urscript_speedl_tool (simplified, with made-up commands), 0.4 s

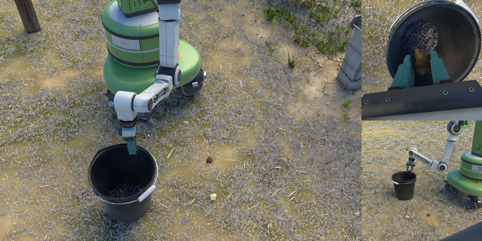R -208 1199 936, 4 98 -21, 5 -21 -98, 33. Camera 1534, -1 74 67, 100 1 0

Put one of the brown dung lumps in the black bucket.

speedl(in_tool([-0.108, 0.072, 0.016, -0.03, -0.01, 0.12]), a=5)
rq_move(175)
